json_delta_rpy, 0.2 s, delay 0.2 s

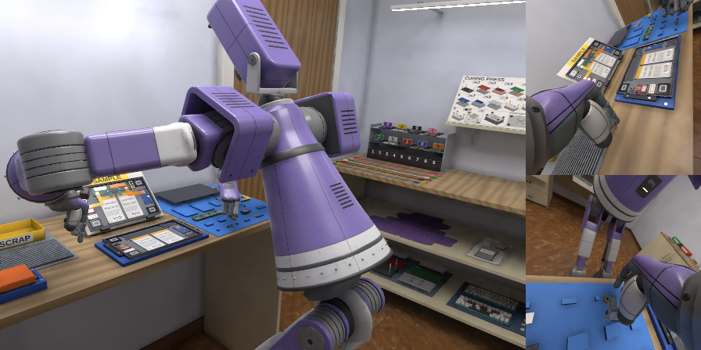R 358 -133 829, 0 0 -100, -83 56 0, 10, tips 17 29 107, 18 65 107, 6 43 75, -10 40 66. L 426 349 876, 0 -1 -100, -71 71 -1, 0, tips 21 -44 80, 17 -47 124, 7 -43 74, -10 -40 66. Base. Camera -536 728 1316, 64 -72 -25, -74 -67 5

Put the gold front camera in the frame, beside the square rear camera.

{"right": {"position": {"x": 0.0, "y": -0.4, "z": -9.5}, "rotation": {"roll": -0.3, "pitch": 0.0, "yaw": 0.0}}}
